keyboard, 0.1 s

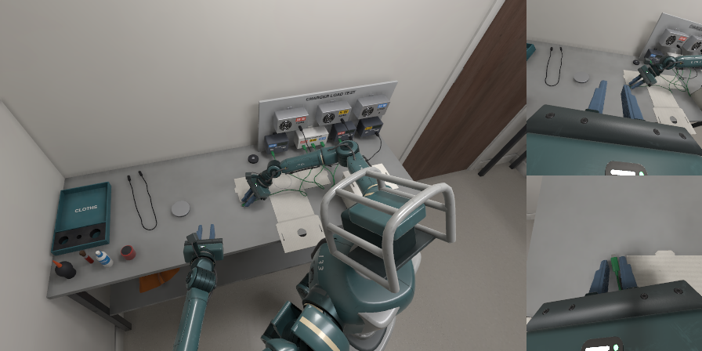R -38 1115 720, -56 77 -29, -46 0 89, 20. L -153 866 451, -8 38 92, 100 -1 9, 27. Base. Camera 1139, 3 79 62, 100 -3 0

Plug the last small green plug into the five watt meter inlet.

R> f3
